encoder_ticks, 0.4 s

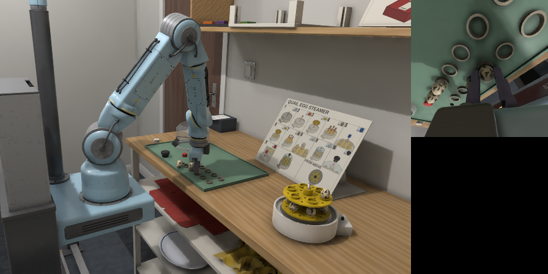R joints 20 31 26 136 -45 24 74, 412 11 32, 0 0 -100, -64 -77 0, 24. Torso joints 524. Base. Camera -208 -975 514, 53 80 -30, 84 -54 4
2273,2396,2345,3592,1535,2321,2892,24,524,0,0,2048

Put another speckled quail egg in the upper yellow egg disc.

2356,2361,2409,3579,1576,2384,2786,22,524,0,0,2048
